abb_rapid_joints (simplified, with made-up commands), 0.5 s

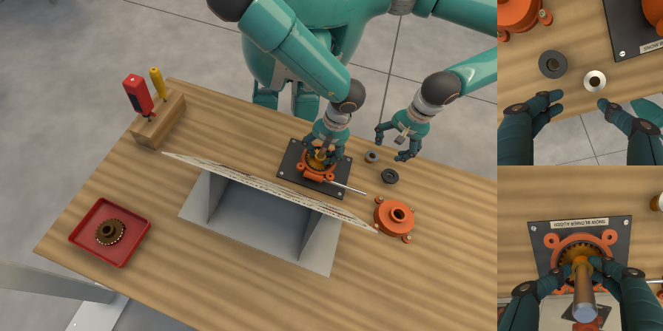R joints 133 32 -116 102 116 -51 15, 418 10 69, 0 1 -100, 42 91 1, 21, tips 0 -19 144, 12 19 146, -12 20 146. L joints 89 76 -75 125 -91 80 -65, 398 221 66, 0 1 -100, -71 -71 -1, 49, tips 0 34 145, 12 -32 147, -12 -33 146. Torso joints 445. Base. Camera 822 -228 727, -50 5 -87, 4 100 3
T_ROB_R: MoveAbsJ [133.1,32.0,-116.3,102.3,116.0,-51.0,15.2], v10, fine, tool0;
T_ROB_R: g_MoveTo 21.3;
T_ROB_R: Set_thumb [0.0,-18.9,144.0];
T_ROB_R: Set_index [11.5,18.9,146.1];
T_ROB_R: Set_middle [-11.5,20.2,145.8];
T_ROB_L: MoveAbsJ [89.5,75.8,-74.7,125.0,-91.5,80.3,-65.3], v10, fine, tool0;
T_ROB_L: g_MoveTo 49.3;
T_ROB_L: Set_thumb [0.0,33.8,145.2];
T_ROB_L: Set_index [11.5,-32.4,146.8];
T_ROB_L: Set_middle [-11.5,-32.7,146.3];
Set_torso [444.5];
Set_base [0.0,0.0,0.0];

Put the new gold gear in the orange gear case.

T_ROB_R: MoveAbsJ [133.2,32.1,-116.4,102.4,116.0,-50.9,16.1], v10, fine, tool0;
T_ROB_R: g_MoveTo 28.0;
T_ROB_R: Set_thumb [0.0,-22.9,144.3];
T_ROB_R: Set_index [11.5,23.2,146.4];
T_ROB_R: Set_middle [-11.5,23.6,146.1];
T_ROB_L: MoveAbsJ [92.7,70.3,-73.3,124.6,-89.7,83.6,-59.9], v100, fine, tool0;
T_ROB_L: g_MoveTo 49.8;
T_ROB_L: Set_thumb [0.0,34.1,145.2];
T_ROB_L: Set_index [11.5,-32.4,146.7];
T_ROB_L: Set_middle [-11.5,-32.6,146.3];
